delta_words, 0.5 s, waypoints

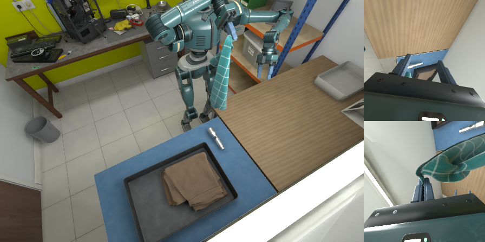R 210 440 720, 37 54 -76, -23 84 48, 3. L 456 725 774, -2 83 -55, 38 -50 -78, 66. Base. Camera 1021, -4 84 54, 100 4 0

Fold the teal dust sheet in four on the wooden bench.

R right 2 away 1 tipaway 0 close 1 L right 2 down 1 away 1 tipaway 0 B528557500
